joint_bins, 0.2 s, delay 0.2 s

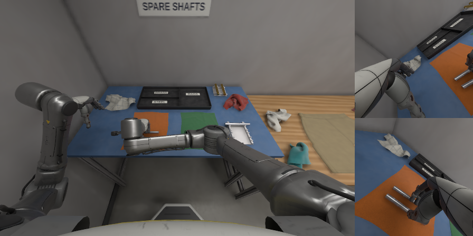R joints 57 0 -77 94 17 -100 95, 521 199 52, 0 0 -100, 100 1 0, 22, tips 15 32 134, 25 69 135, 6 70 135, -11 71 132. L joints 16 36 10 132 37 -108 21, 535 411 192, 0 0 -100, -100 0 0, 104, tips 9 10 133, 25 -112 135, 6 -113 135, -11 -113 131. Torso joints 832. Base. Head 0 48. Camera 134 3 628, 67 0 -75, 0 -100 0

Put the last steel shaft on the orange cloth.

127 138 128 140 129 127 128 73 127 126 128 128 129 128 128 130 128 128 130 128 128 128 128 128 127 128 128 255 128 128 128 128 128 128 128 128 128 128 128 128 129 128 128 128 128 128
